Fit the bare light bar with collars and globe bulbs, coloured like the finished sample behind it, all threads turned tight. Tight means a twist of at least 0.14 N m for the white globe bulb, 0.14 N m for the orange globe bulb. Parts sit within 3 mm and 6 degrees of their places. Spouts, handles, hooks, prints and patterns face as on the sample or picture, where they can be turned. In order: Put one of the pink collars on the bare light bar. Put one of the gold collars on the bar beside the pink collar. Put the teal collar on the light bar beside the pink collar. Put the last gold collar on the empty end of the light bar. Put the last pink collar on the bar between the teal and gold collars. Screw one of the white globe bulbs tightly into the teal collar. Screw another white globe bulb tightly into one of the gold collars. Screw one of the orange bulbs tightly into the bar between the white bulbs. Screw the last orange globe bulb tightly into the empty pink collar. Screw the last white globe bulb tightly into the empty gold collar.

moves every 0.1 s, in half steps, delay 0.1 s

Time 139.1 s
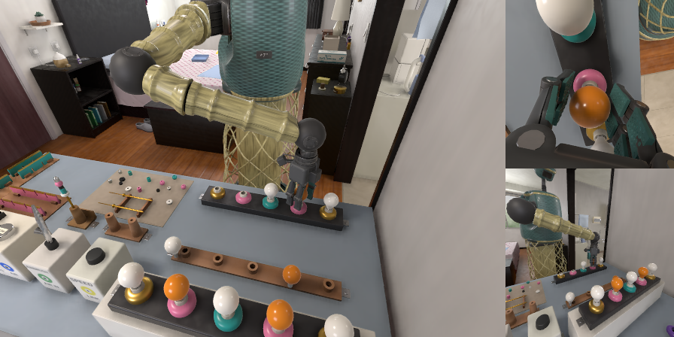C538 R536645403500600500563500577054e424551423

R500500500500466500500
R500500500
hold
hold
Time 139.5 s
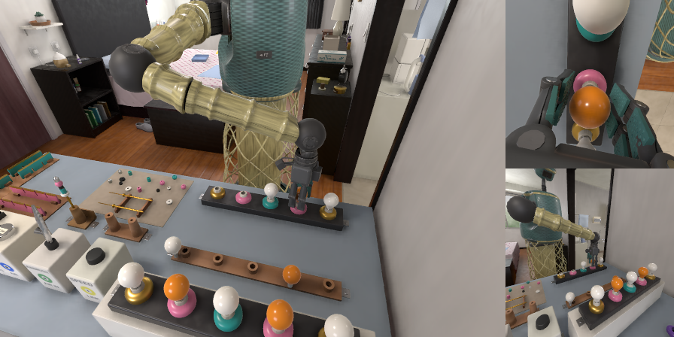C538 R536645403500600500545500589054e424549423

R500500502500506500483
R500500502500516500500
R500500500500538500500
R502500500500560500500e494516503
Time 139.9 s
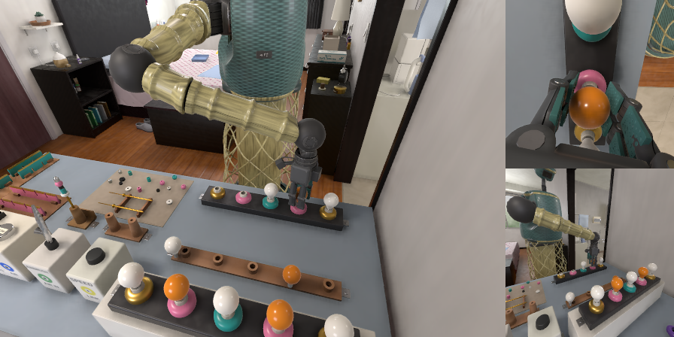C538 R536645403500600500553500585041e424549423

R502500500500580500500
R500500500500594500495
R500500500500600500500e498516502
R500500500500602500500
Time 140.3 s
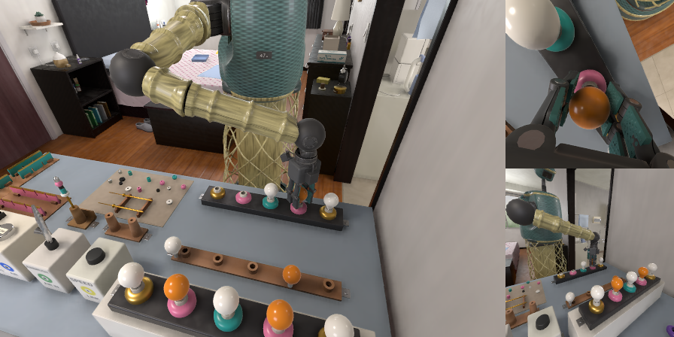C538 R536645403500600500593500537041e423552423

R500500500500602500500e495522505
R500500500500600500500
R500500500500602500500e497522505
R500500500500602500500
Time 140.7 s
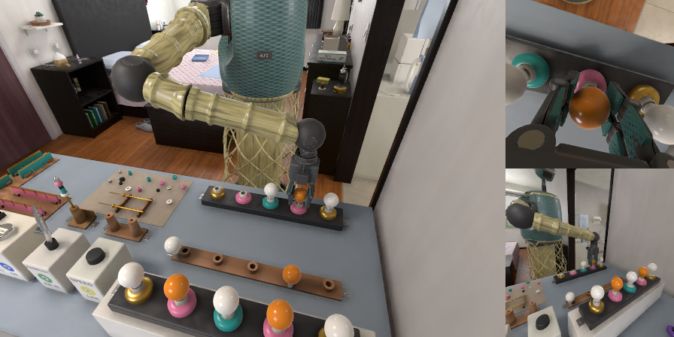C538 R536645403500600500593500463041e422556424

R500500500500600500500e493526507
R500500500500600500500
R500500500500602500500
R500500500500602500500e495526507
